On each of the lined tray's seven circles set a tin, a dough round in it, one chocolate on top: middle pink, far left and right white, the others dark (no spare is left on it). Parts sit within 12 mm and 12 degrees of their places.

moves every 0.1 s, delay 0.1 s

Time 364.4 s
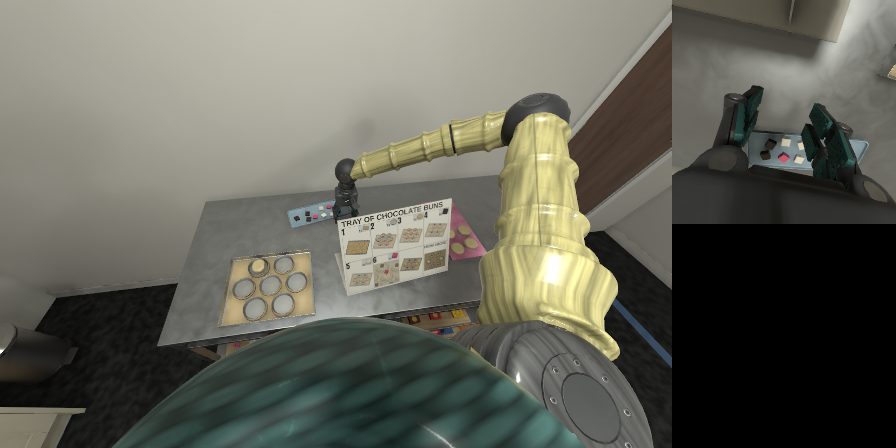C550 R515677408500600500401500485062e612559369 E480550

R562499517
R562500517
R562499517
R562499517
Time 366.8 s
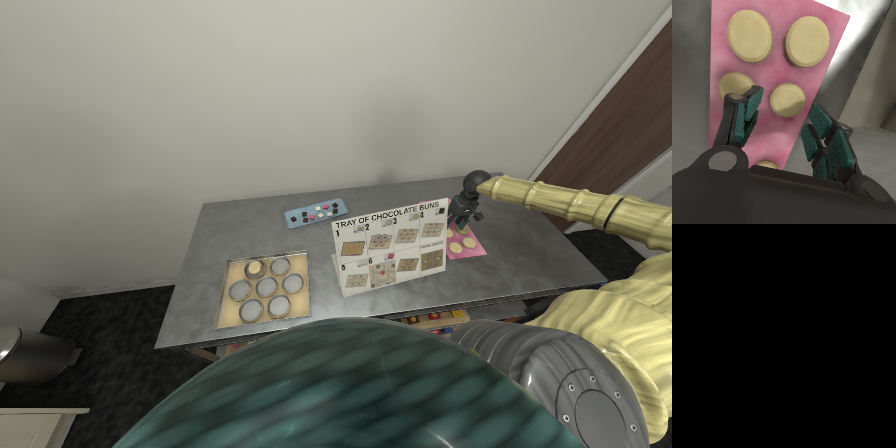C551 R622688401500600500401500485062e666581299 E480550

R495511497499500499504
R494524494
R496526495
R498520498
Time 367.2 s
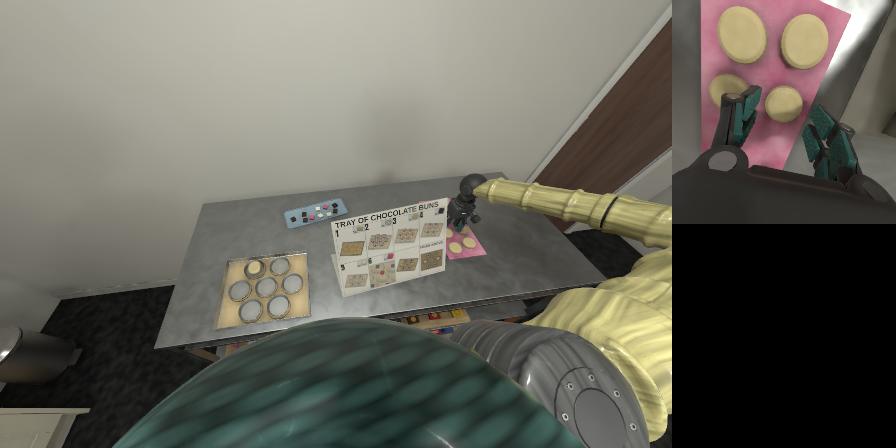C551 R620693400501600500401501484066e665580302 E480550

R499511499
R499504499
hold
hold
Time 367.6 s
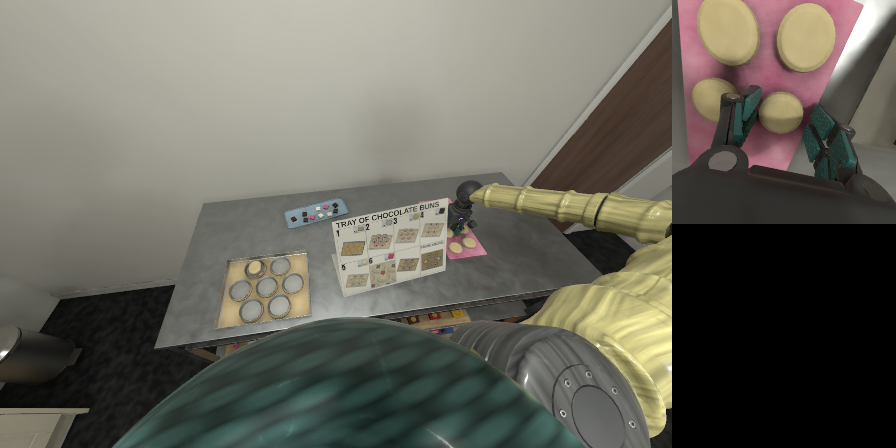C551 R621698400501600500401501484066e664579305 E480550

hold
hold
hold
R500502498
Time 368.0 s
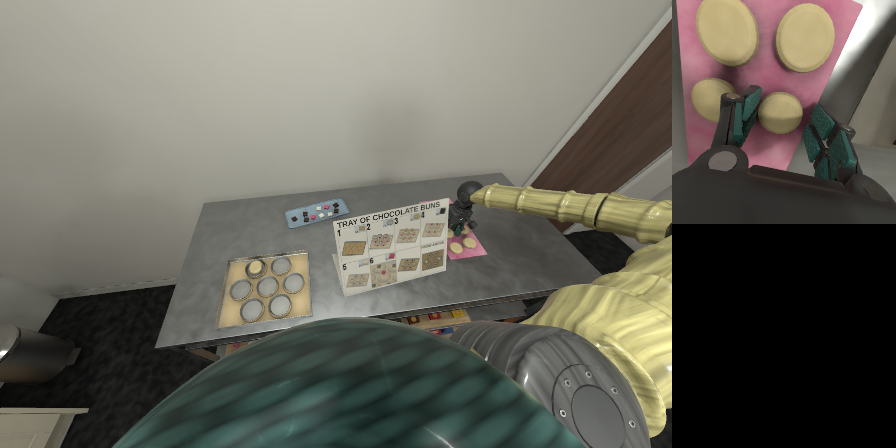C551 R622698400501600500401501484066e666579306 E480550

R500502498500501500500
hold
hold
R499501500500500500478
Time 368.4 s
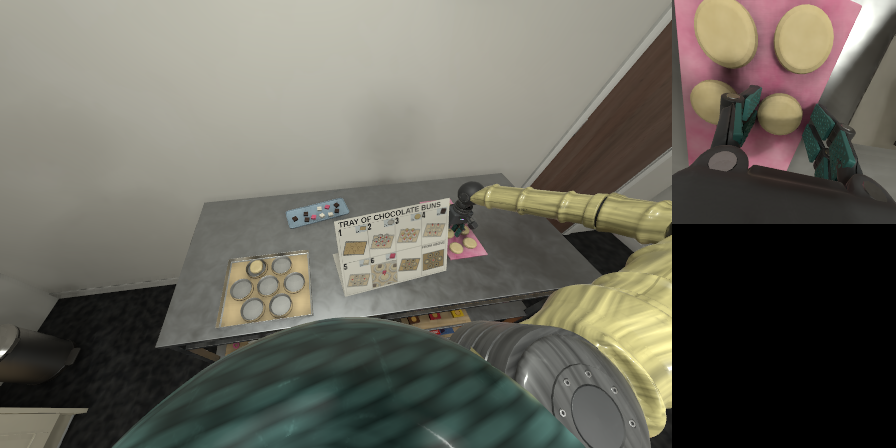C551 R624698400501600500401501485066e667579306 E480550

hold
hold
hold
R499499499
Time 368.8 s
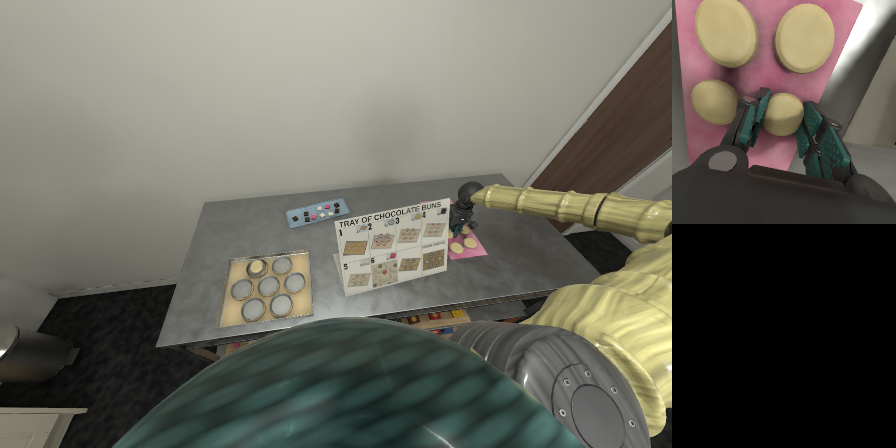C551 R624698401501600500401501485045e668579307 E480550

R499489499500499501500
R498476501500499501497
R496461510500500501490
R493454522
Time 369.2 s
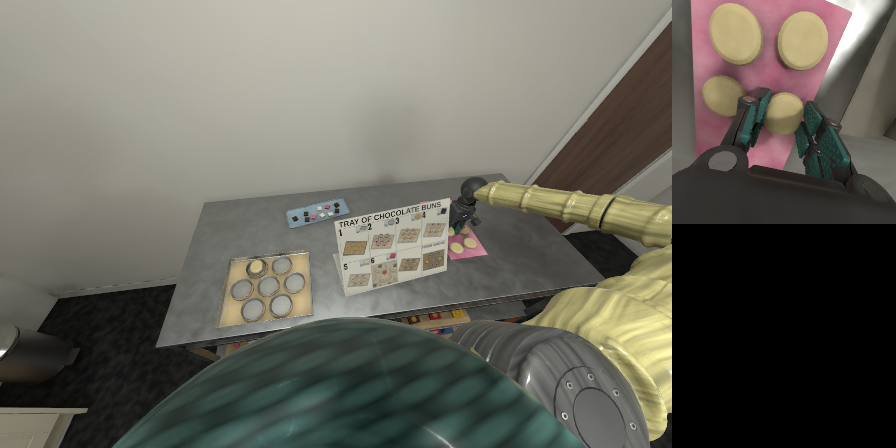C551 R624691401500600500401500484039e668580303 E480550

R487463538499500500509
R480477551
R468489552500500499500e468477559
R457495543e466484555
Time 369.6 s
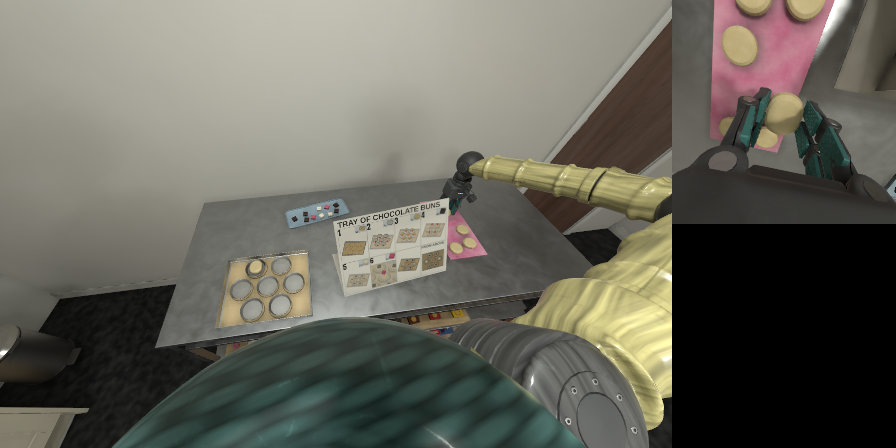C551 R617678419499600499401499485044e662574314 E480550

R445498524
R437498508
R434499494
R434499487
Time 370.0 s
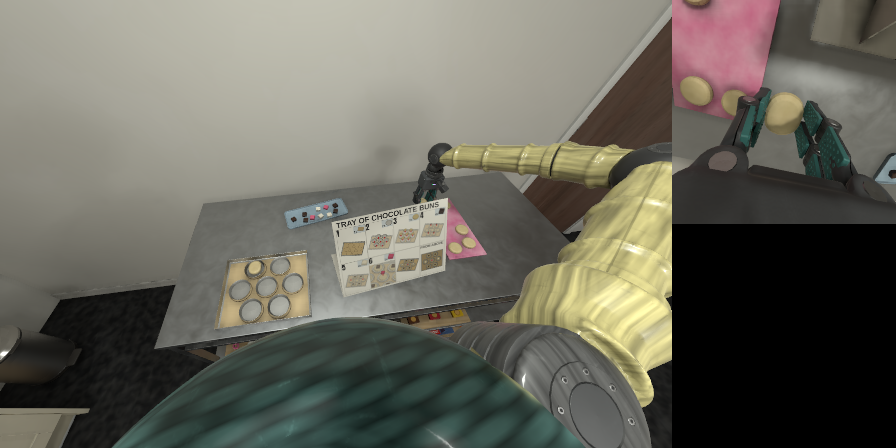C551 R592678427500600499401500485044e647567333 E480550

R435499483
R437500482
R438501483
R438501483
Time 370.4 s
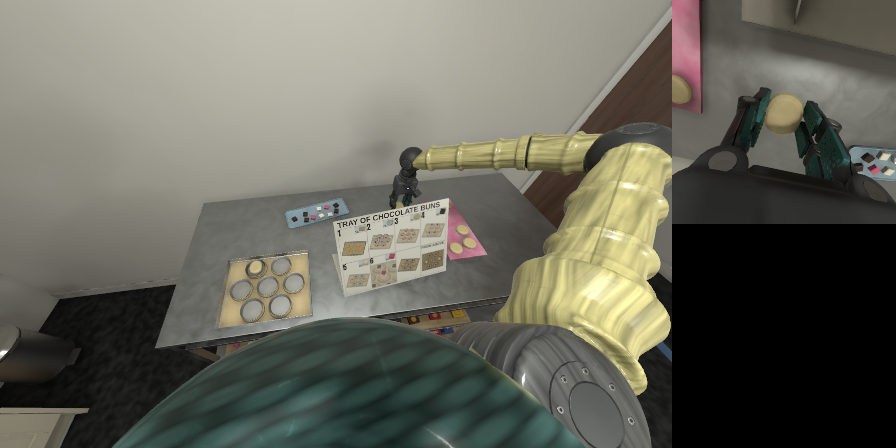C551 R566677421501600500401501485044e640563344 E480550

R440501483e476500521
R442501484e475501521
R444502484
R444502485500501502500
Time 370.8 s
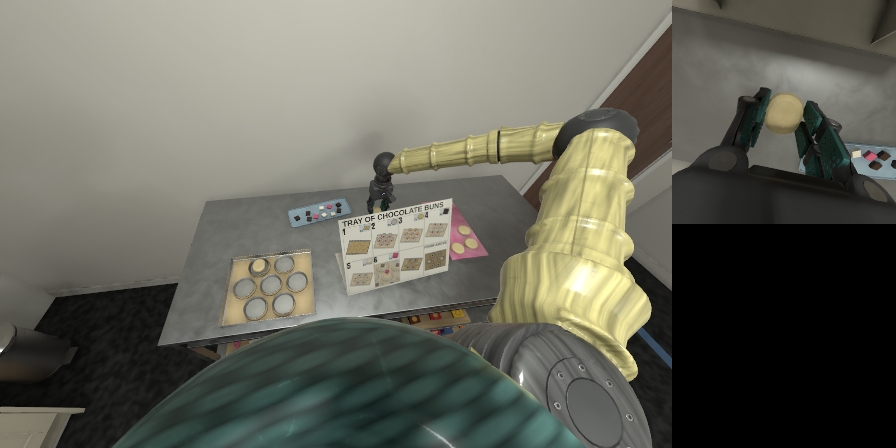C550 R544676416501600500401501485044e633561356 E480550

R442502483
R438499483
R435498482
R435498481e453501523
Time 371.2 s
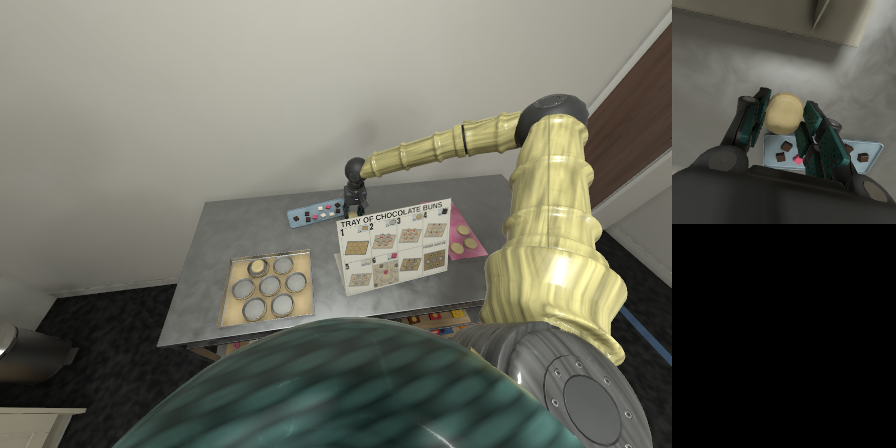C550 R517677408500600500401500486044e614558367 E480550

R438499482
R441500482
R440499480
R440499476
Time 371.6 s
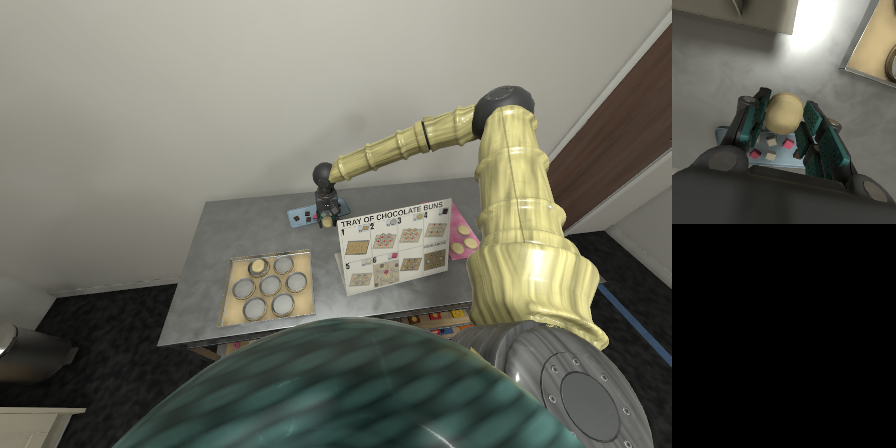C550 R490677400500600500401500486044e593558376 E480550

R441499471
R445499467e454502509
R452500460e458504507
R458501453
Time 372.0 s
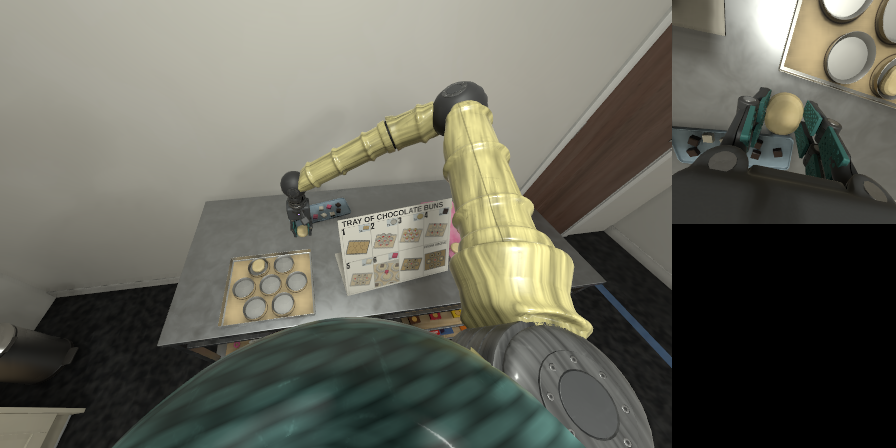C550 R466676388500600500401500486044e572557382 E480550

R464507450
R470514453
R479519466
R488519481
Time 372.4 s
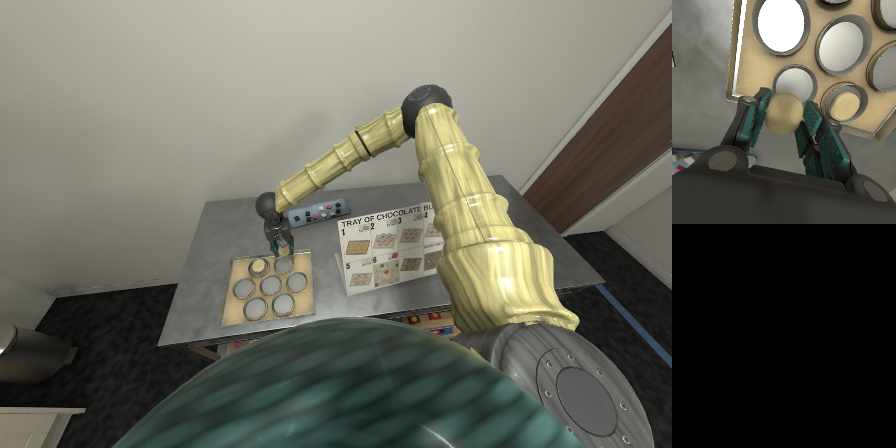C550 R452681368500600501401500486044e554560384 E480550

R495513492
hold
hold
hold
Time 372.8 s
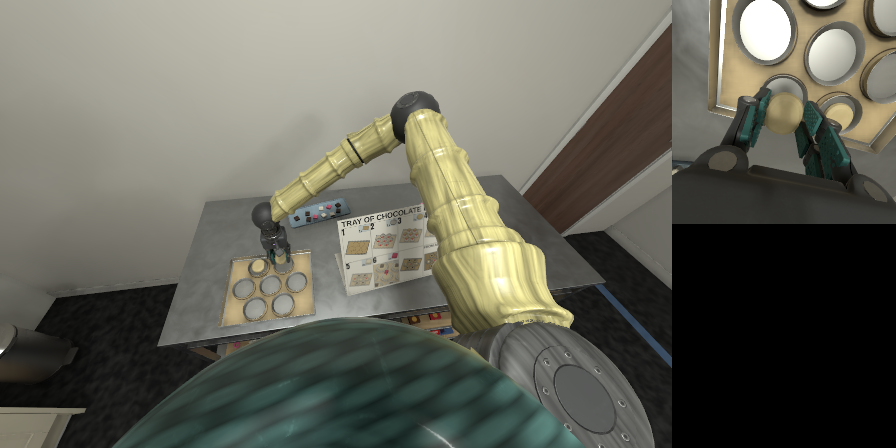C550 R449686364500600501401500486044e548563384 E480550

hold
hold
R500499500
hold
R500499500
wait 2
R500512500499500500500
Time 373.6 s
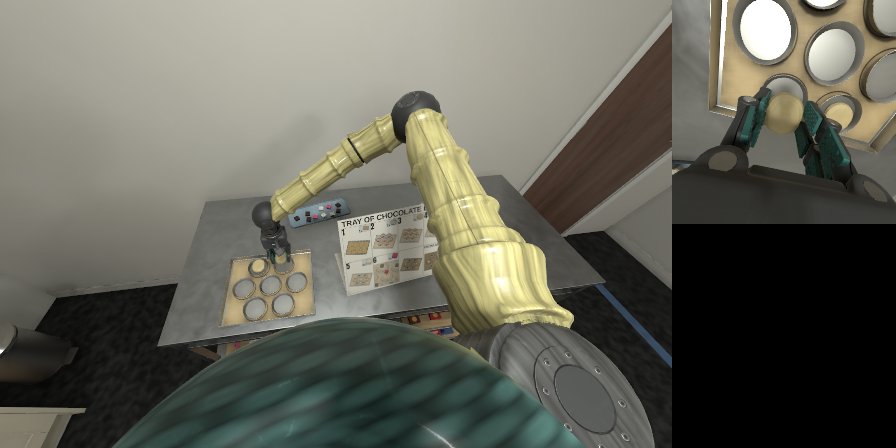C550 R449685364500600500401500486044e549563384 E480550

R500524500
R500525500
R499517501
R500508500500501500500
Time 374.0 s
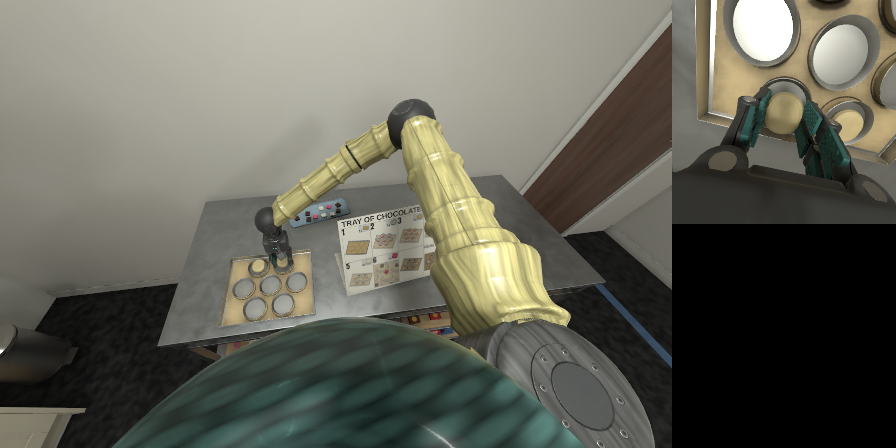C550 R449693364500600499401500486044e547568384 E480550

hold
hold
R500500500
R500500500500500500518
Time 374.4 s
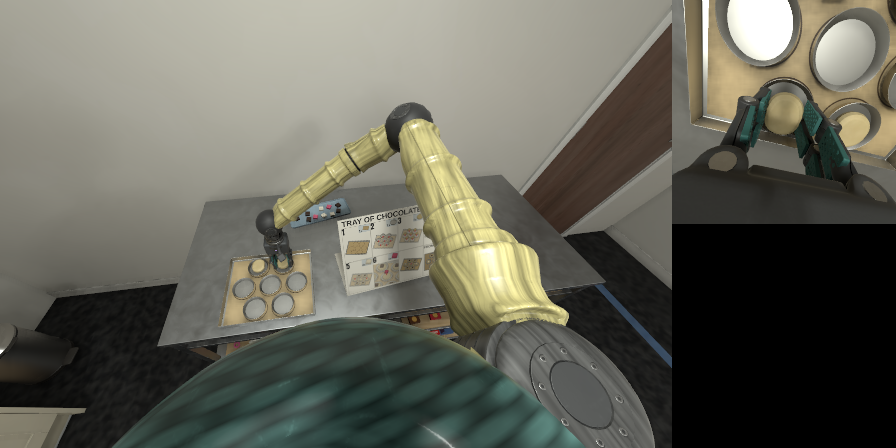C550 R449695365500600499401500486044e546569384 E480550

hold
hold
hold
R500498500
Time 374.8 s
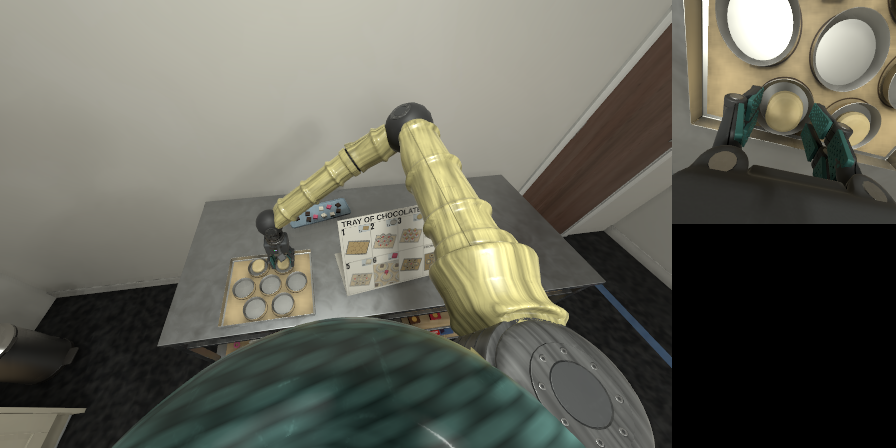C550 R449695365500600499401500486062e547569384 E480550

R500488500
R503476503e509486499
R512465514e524479499
R522461526e536477498
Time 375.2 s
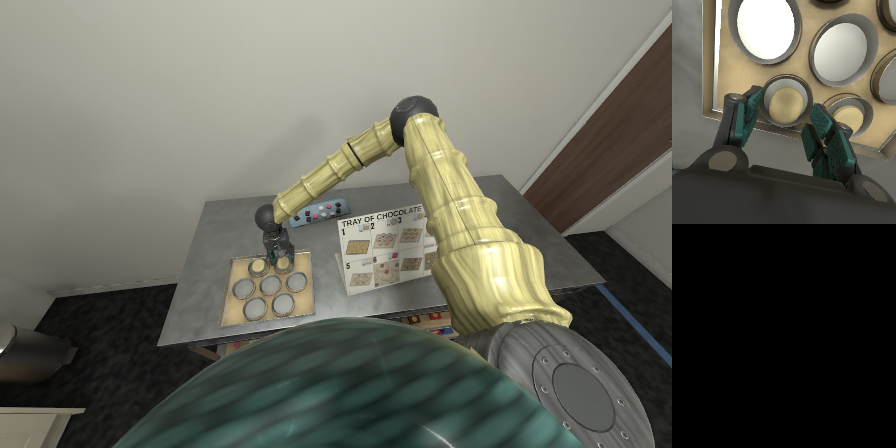C550 R451688366500600499401500486062e549565384 E480550

R533471538500501500500e542480496
R540486545500502499500e544490495
R544494547500502499500e545498495
R547498544500502500500
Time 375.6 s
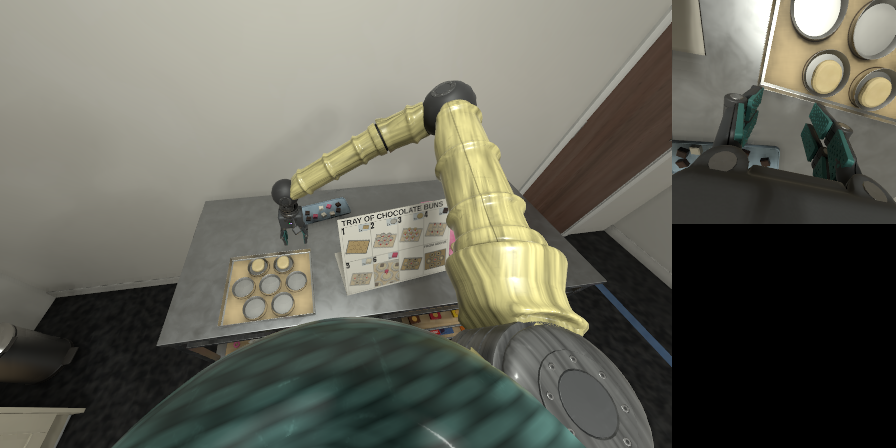C550 R465677383500600500401500488062e566557382 E480550

R552501538
R555500533501502499500
R558499530501502499500
R559500526500502500500
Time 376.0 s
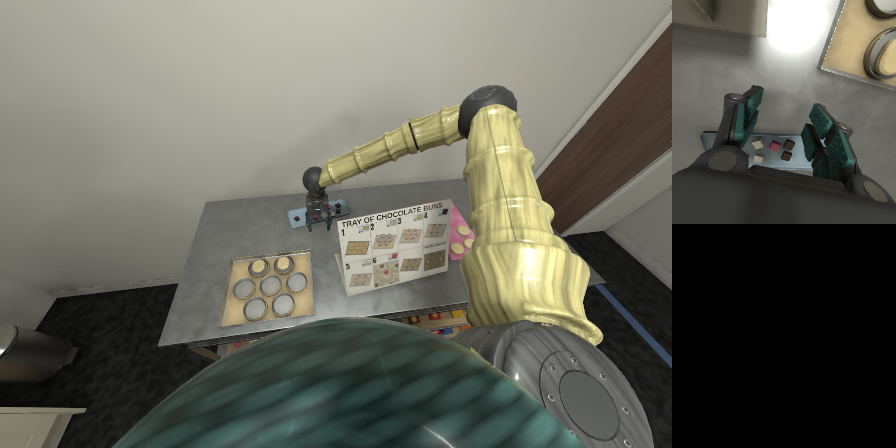C550 R488678399500600500400500491062e586558379 E480550

R560500521500503500500e550503481
R562500518e549505479
R562499517500502499500e548503477
R562499517500503499500
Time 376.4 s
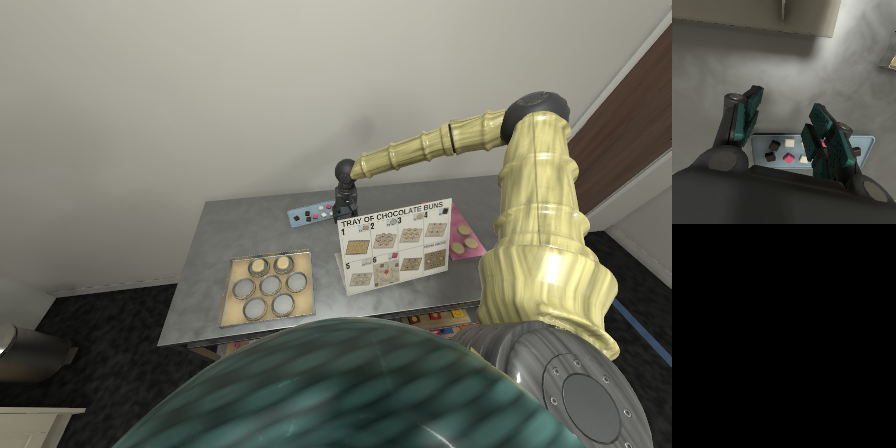C550 R515677408499600500400499494062e608559370 E480550

R562500517500503499500
R562499517501502499500
R563499517501502499500
R563500517500503500500
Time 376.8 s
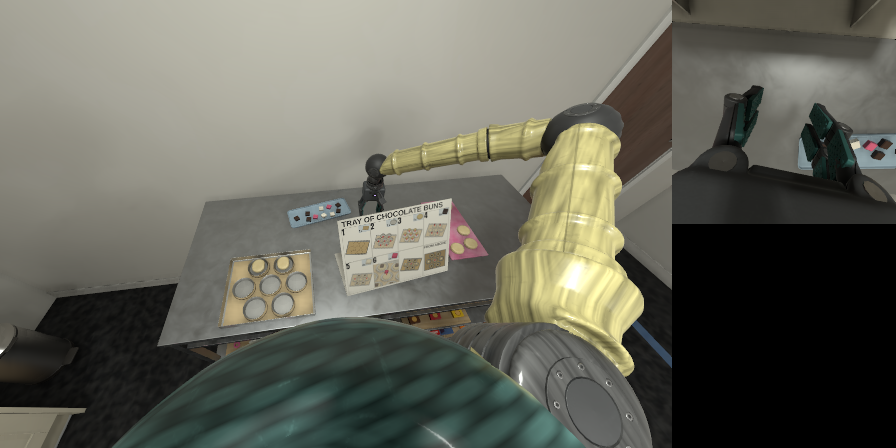C550 R542677416500600500400500497062e627560359 E480550

R562500517500503500500e532508474
R562499517500503499500e530509474
R562499517
R562499517500502499500
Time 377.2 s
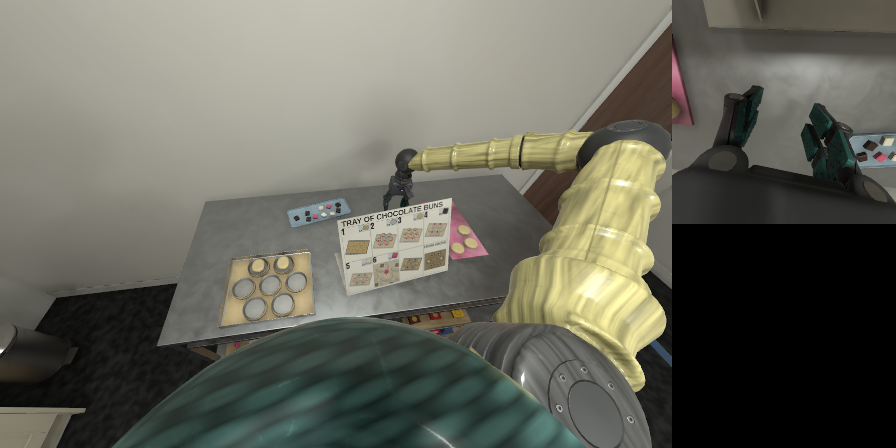C550 R570677423499600500400499502062e642563348 E480550

R562500515501503499500
R562499513501503499500
R563499508
R563499502500502499500
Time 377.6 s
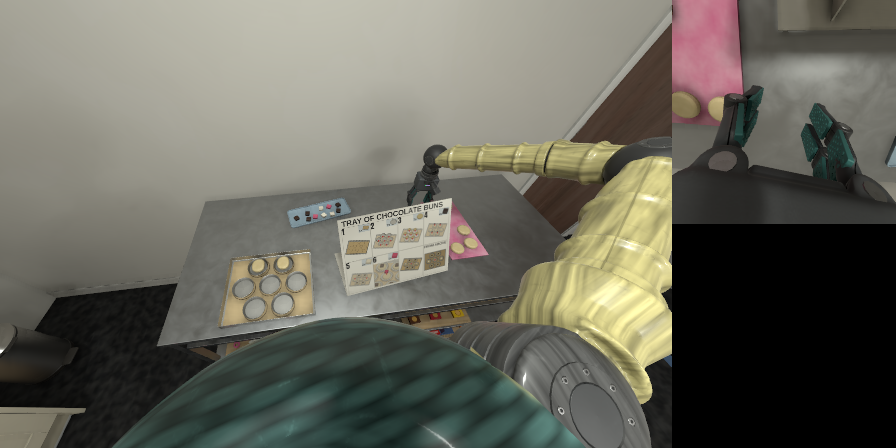C550 R597677430500600500400500505062e651566338 E480550

R563500492
R561499483500502499500
R557500472501502500500
R553502465501502500500
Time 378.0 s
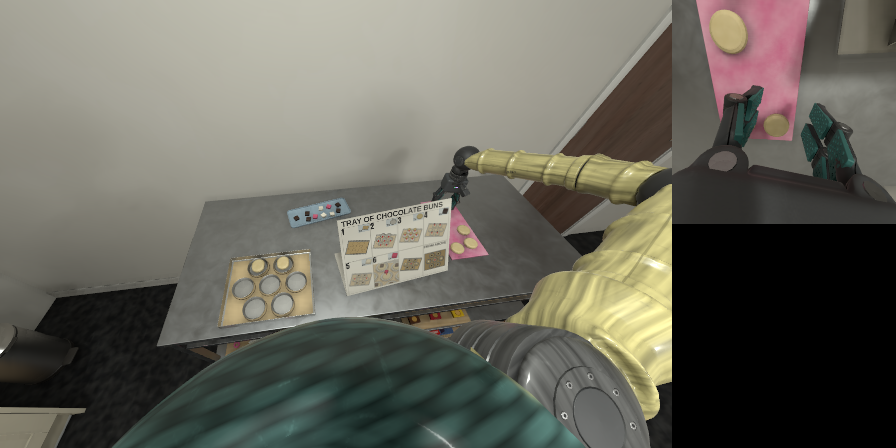C550 R624677425500600500400500508062e661570324 E480550

R548509462500502499500
R540516465
R527522474
R513520485500501499500
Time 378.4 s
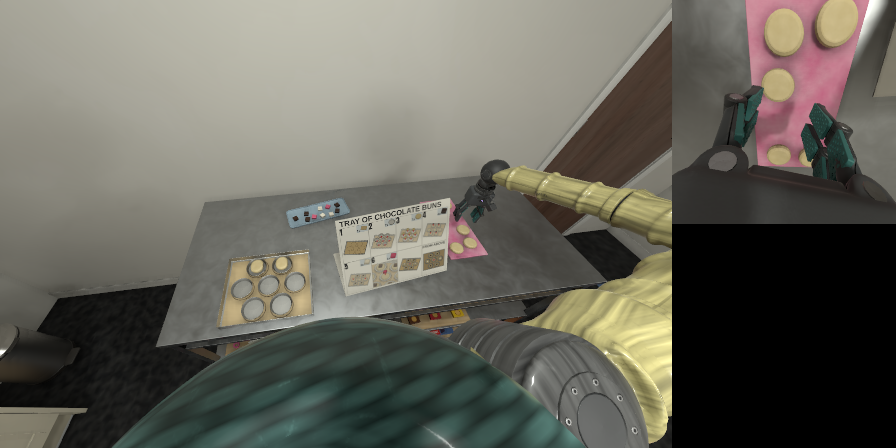C551 R642683409499600500400499510062e670580302 E480550

R502510493
hold
R494496497
hold
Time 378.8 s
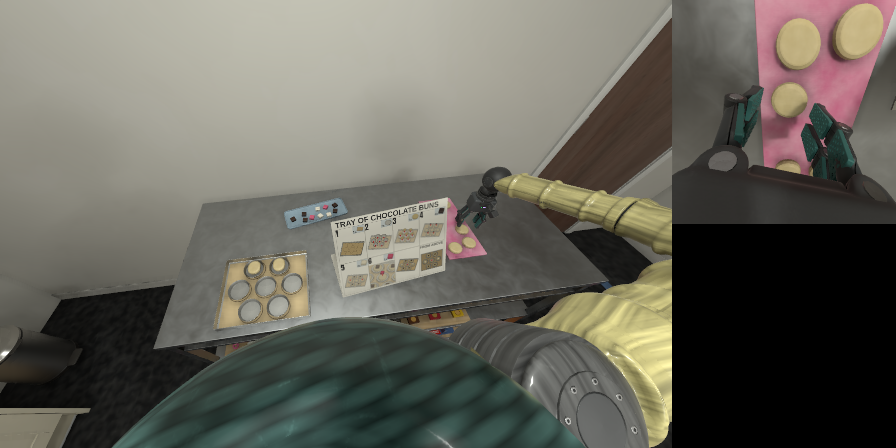C551 R640689405500600500401500511062e666582296 E480550

R492499497500497500504
R490508495499485500500
R489518492499475499500
R491521493499482499500
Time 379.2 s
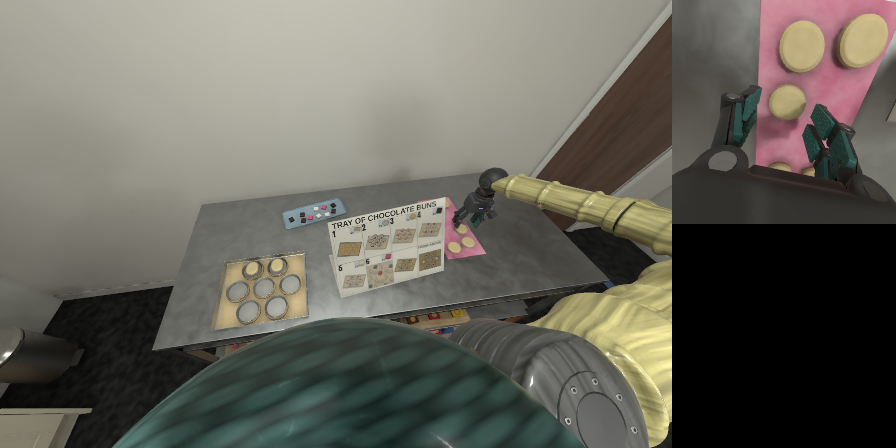C551 R636691403500600500400500496066e663583294 E480550

R494519496499493500500
R496511497
hold
hold
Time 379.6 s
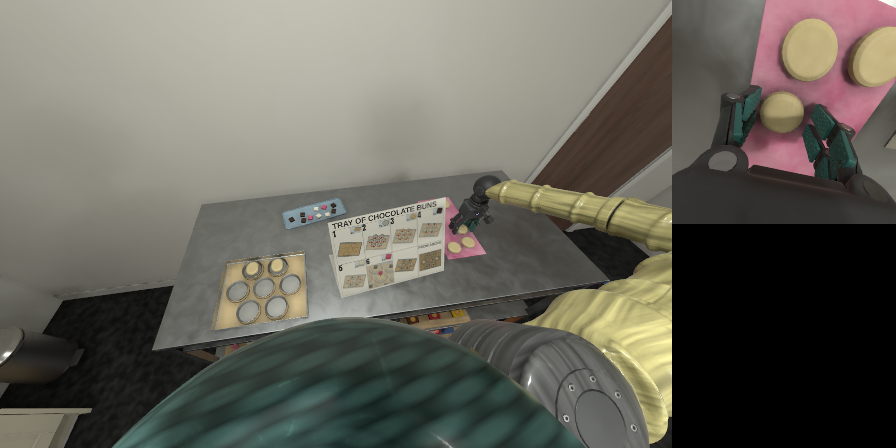C551 R635698402501600500401501485066e662581298 E480550

hold
hold
hold
R497503497
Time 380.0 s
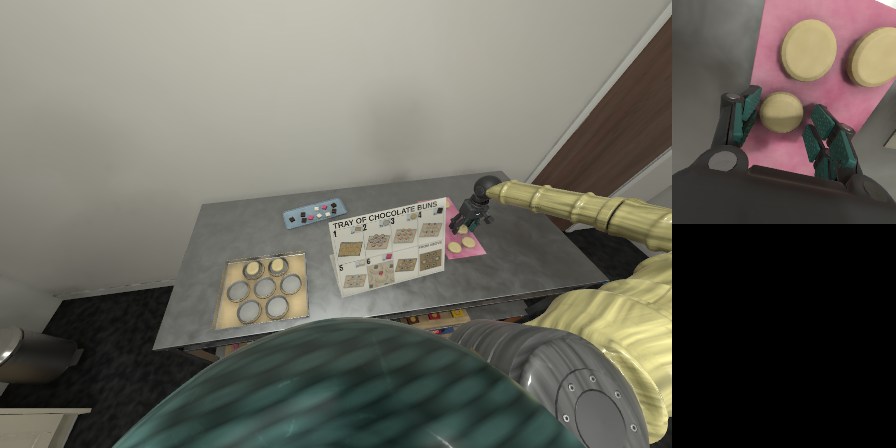C551 R636697403501600500401501485066e663581298 E480550

R496503496
R496503496
hold
hold
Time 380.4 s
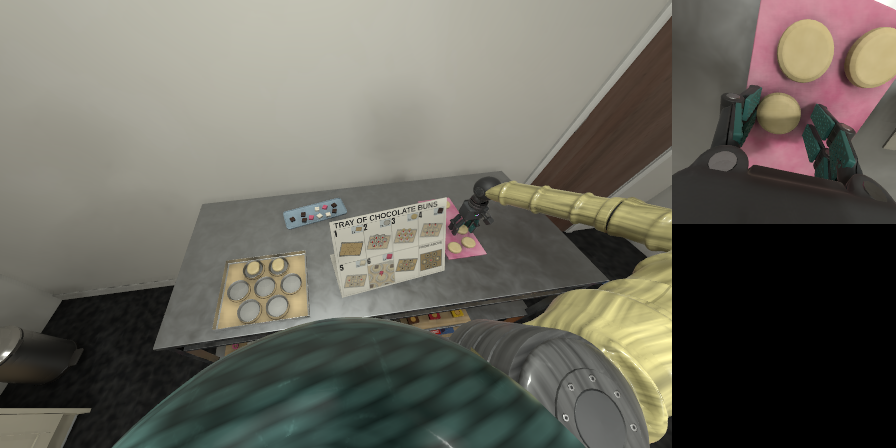C551 R636698403501600500401501485066e664581299 E480550

R498501497500500500478
hold
hold
R498501498
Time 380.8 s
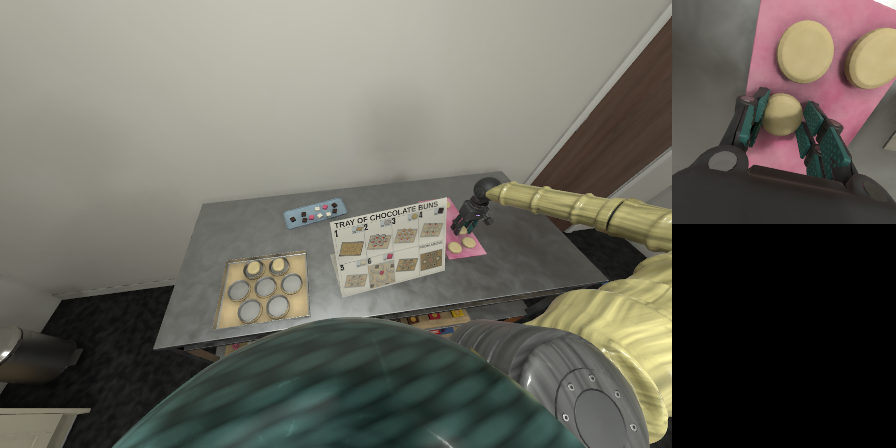C551 R637698403501600501401501485044e664581299 E480550

hold
R497494498
R497482498499500501500
R491468504
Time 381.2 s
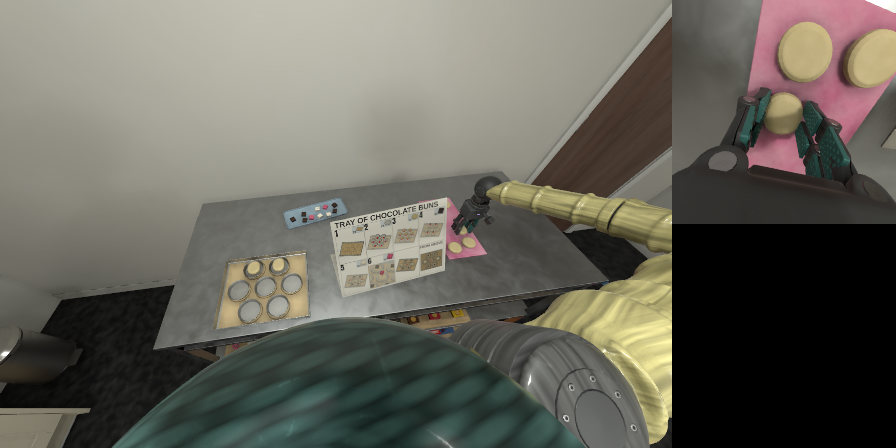C551 R637696403501600500401501485044e665581298 E480550

R482456512
R469459523
R457472533
R448485538
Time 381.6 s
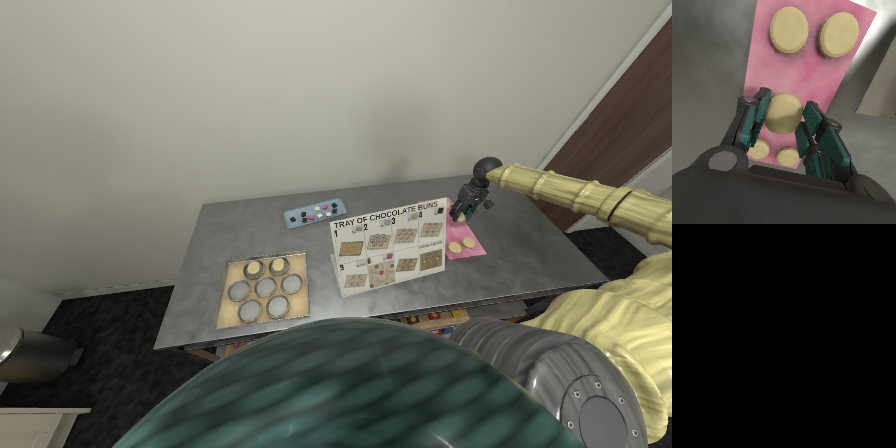C551 R627680410500600500401500485044e663580300 E480550

R444494536e469476559
R440498527
R436500517
R434500507
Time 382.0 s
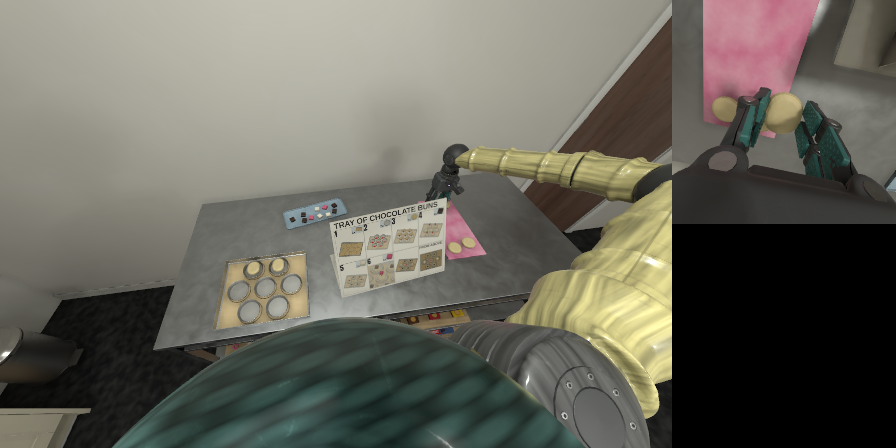C551 R604677424501600499401501485044e651570322 E480550

R434501498500500501500
R436501491
R436500486
R437501483
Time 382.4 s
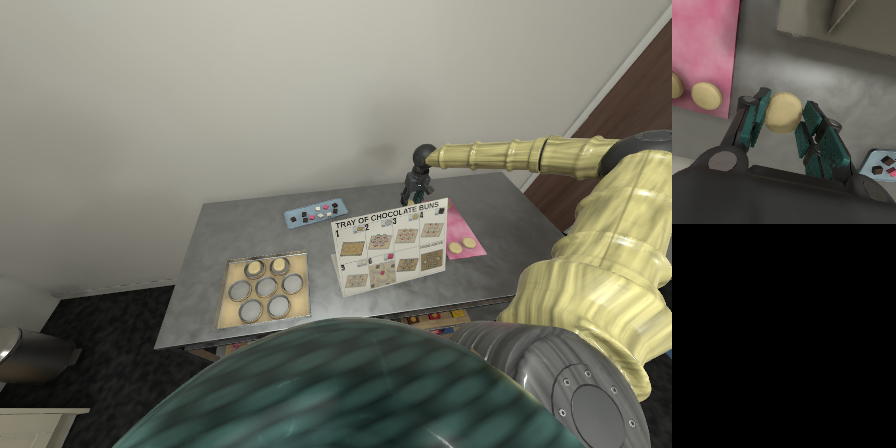C551 R577677424501600500401501485044e642564338 E480550

R439502483
R440502483e480500519
R442502484e479501519
R443502484
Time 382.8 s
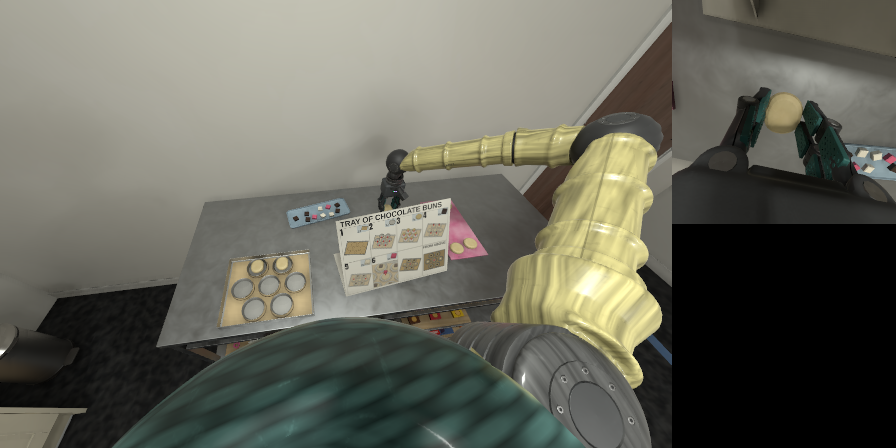C550 R555676418501600500401501485044e637560350 E480550

R444503485
R444503485
R438500483
R435497482e460499524
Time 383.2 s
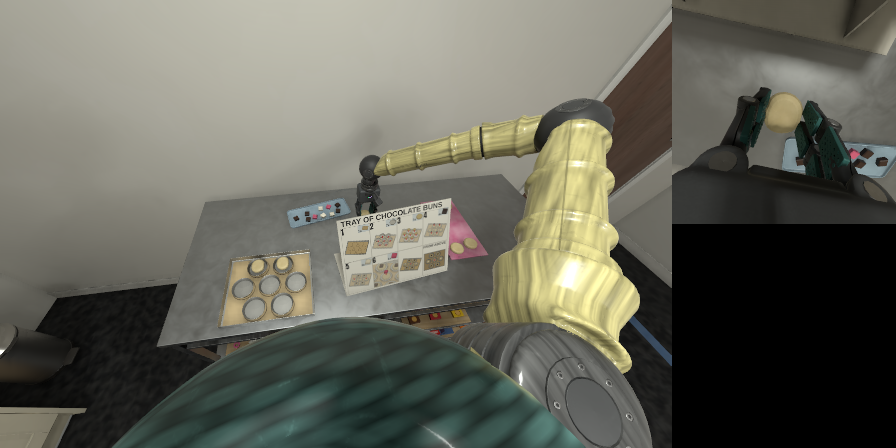C550 R530677411500600500401500485044e622559361 E480550

R434497481e457498523
R436499480e454499522
R438499480
R441500478
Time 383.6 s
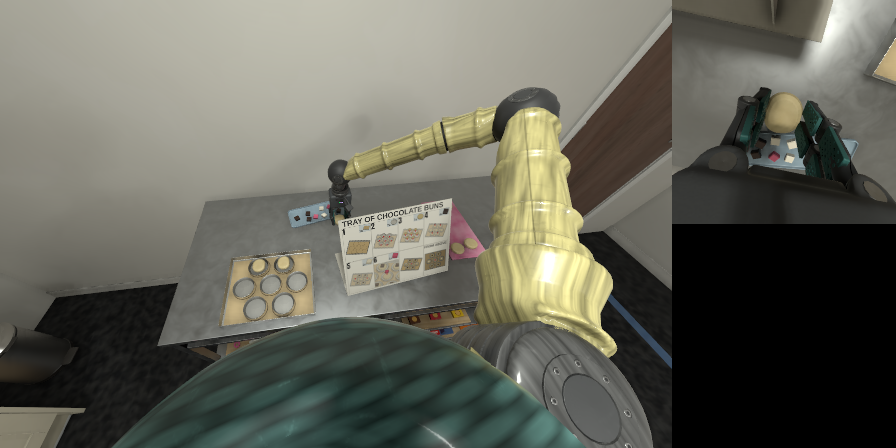C550 R503677404501600500401501485044e605557373 E480550

R441500476
R441499471
R442499467
R445499463e454502509
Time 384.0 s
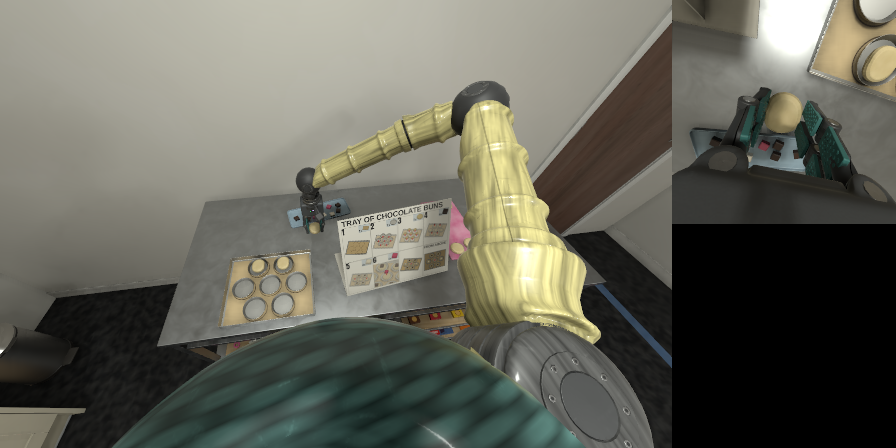C550 R477677393501600500401501485044e582556379 E480550

R449499462e455504507
R451499460
R451499457
R452500455
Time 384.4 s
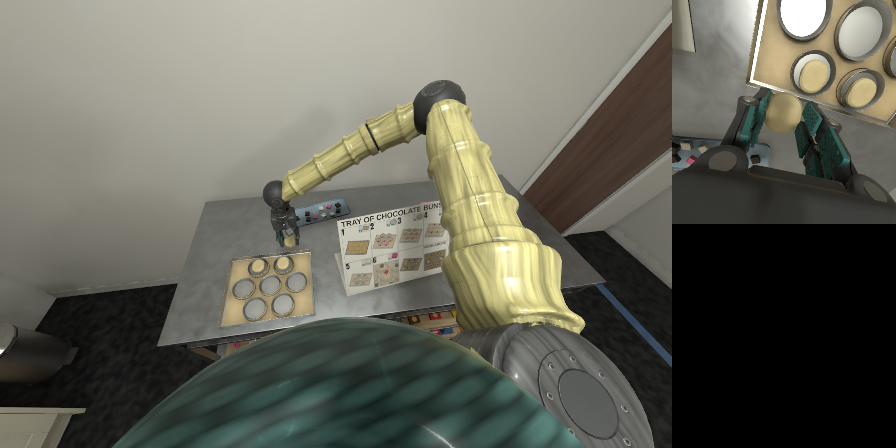C550 R455677375500600500401500485044e560557383 E480550

R453500455
R454501455499501501500
R454502455
R453506456e449511493
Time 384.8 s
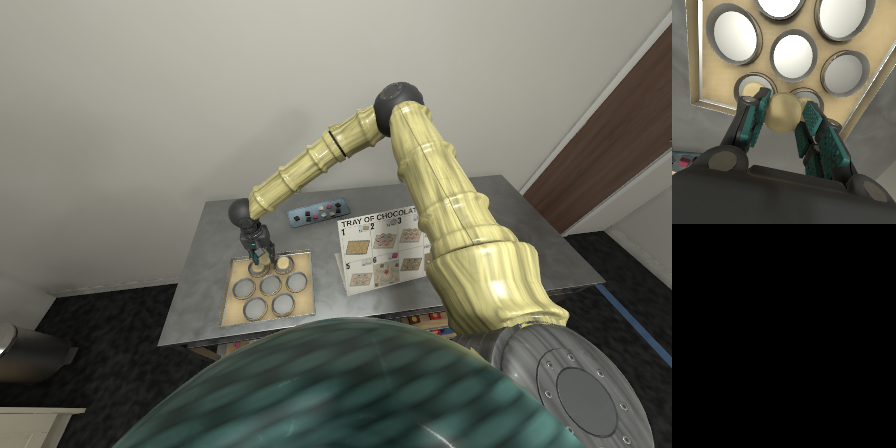C550 R434677356500600500401500486044e537558382 E480550

R455511458e447515490
R465516466e458516491
R477518479e471516493
R489514489e484513496
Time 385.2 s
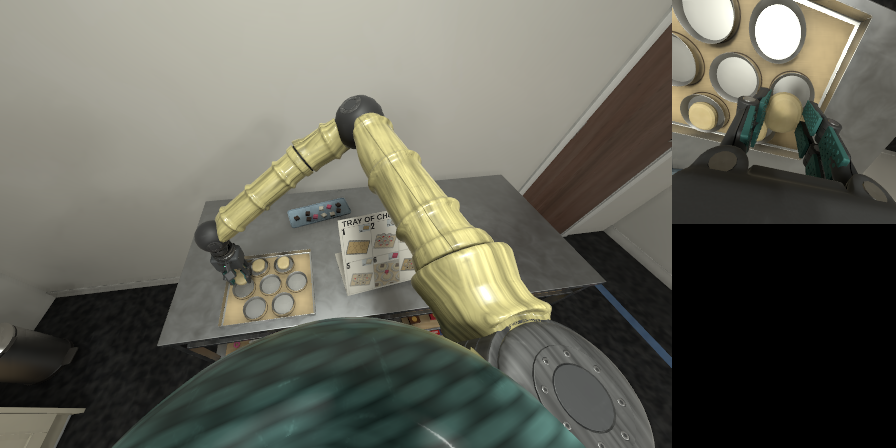C550 R418682340500600500401500486044e516563378 E480550

R497506496e496505499
Re500501500
hold
hold
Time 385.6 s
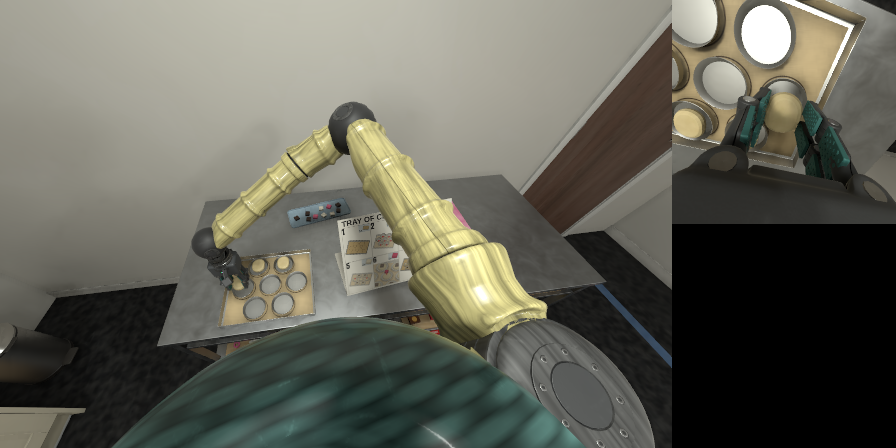C550 R416685338500600499401500486044e512566377 E480550

hold
hold
R501499501
R502498502
hold
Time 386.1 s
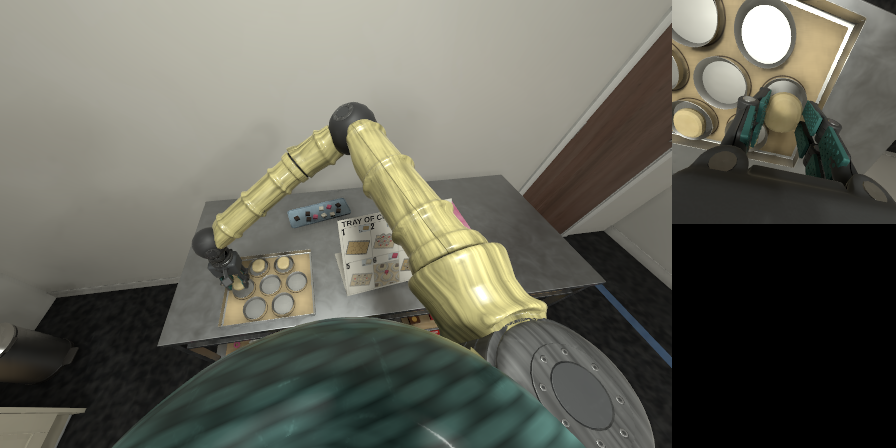C550 R416685338500600499401500486044e512566377 E480550

hold
R500500500
hold
R500504500
R500516501501500500500
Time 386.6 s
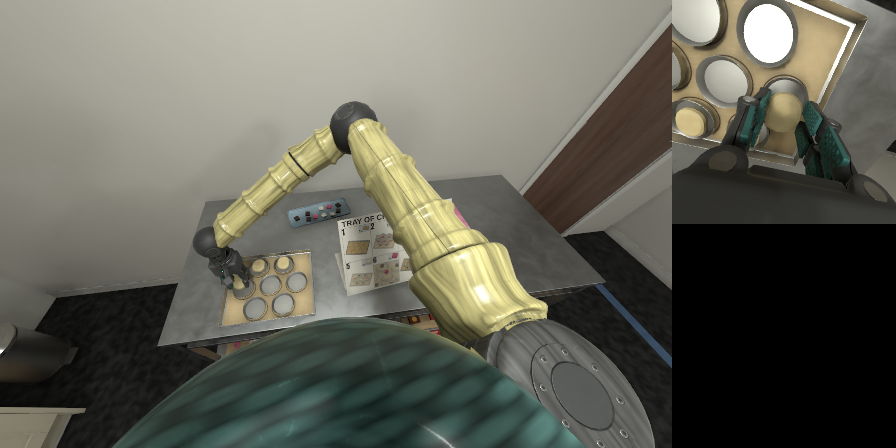C550 R416685339500600499401500486044e513566378 E480550

R499525501
R499523501
R499515501
R500507500
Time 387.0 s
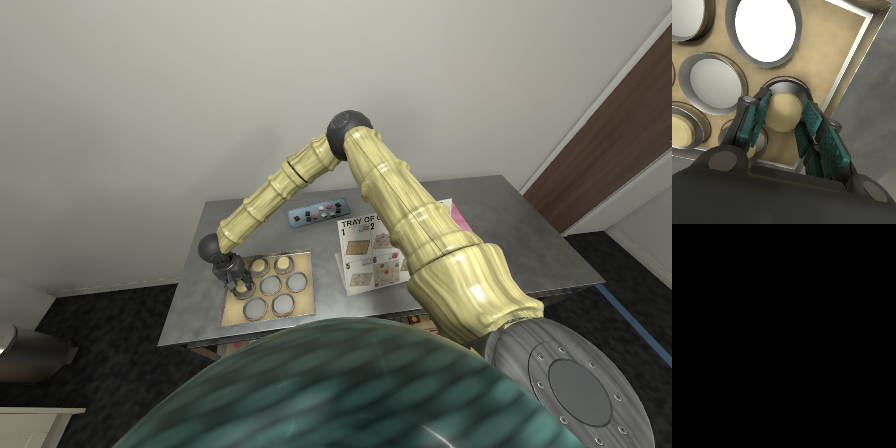C550 R416693339500600500401500486044e510571377 E480550

hold
hold
hold
R500500500500500500518
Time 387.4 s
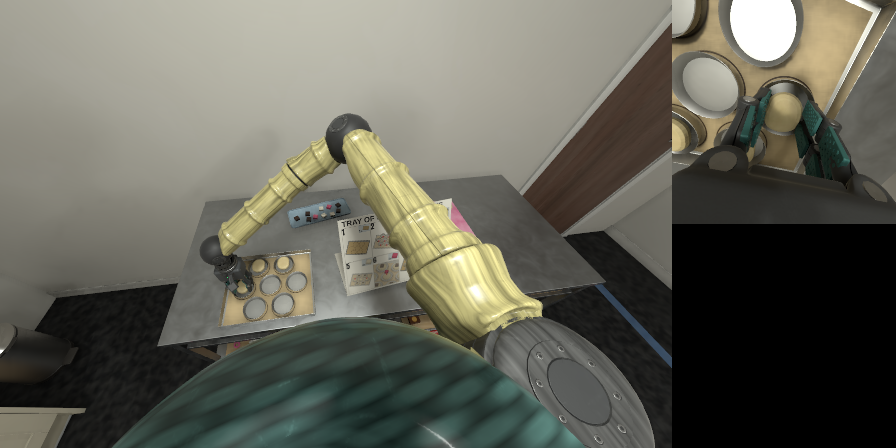C550 R416695339500600500401500486044e510572377 E480550

hold
hold
hold
R500499500
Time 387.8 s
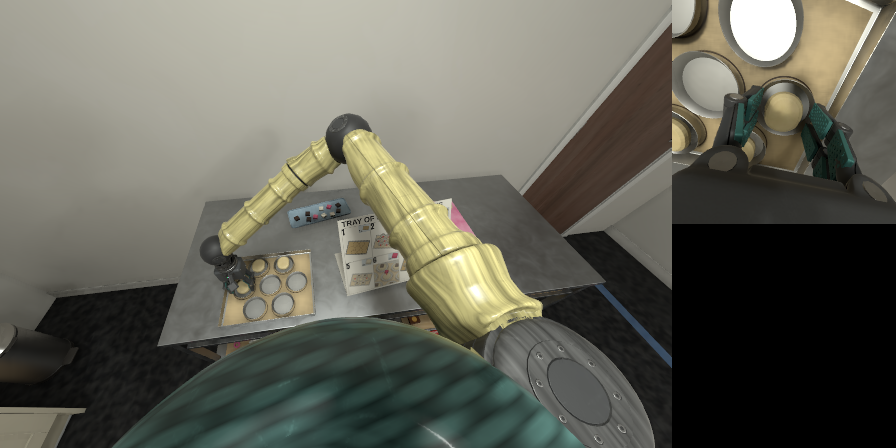C550 R416695339500600500401500486062e510573377 E480550

R501491501
R503479502500500499500
R511468512
R523463525
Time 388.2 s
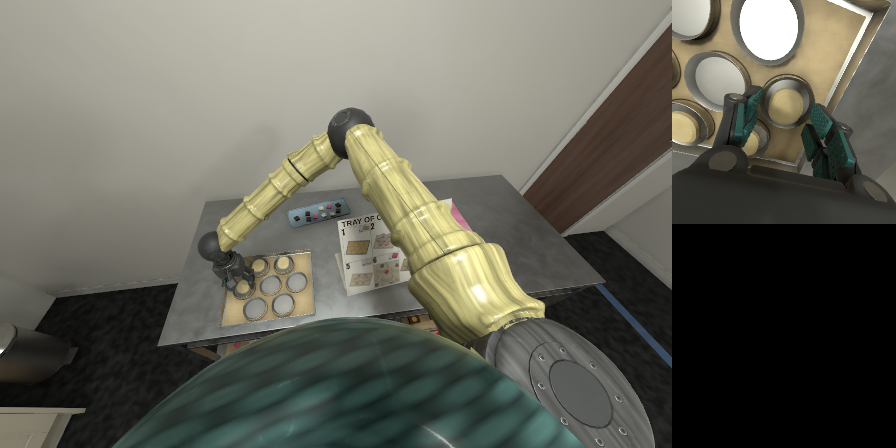C550 R417689340500600500401500486062e511569377 E480550

R534469536e549479511
R542481544
R545491548
R545496549
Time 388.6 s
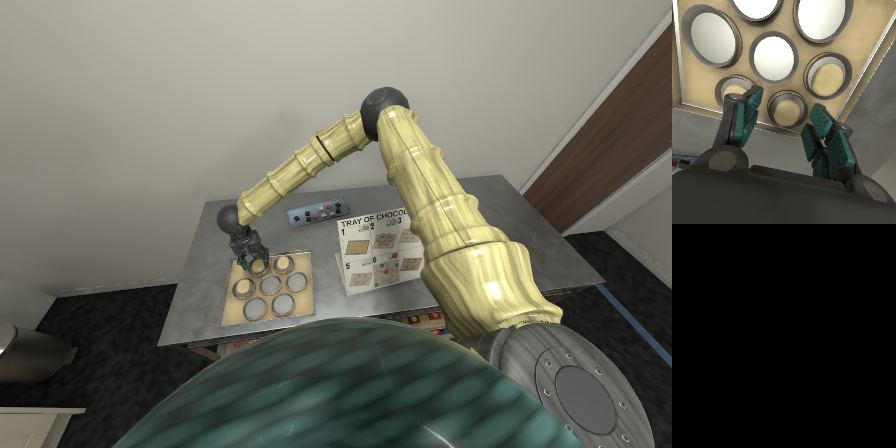C550 R432678357500600500401500486062e530560381 E480550

R545499548
R546500548501502500500
R548500546501504500500
R550499543500505499500
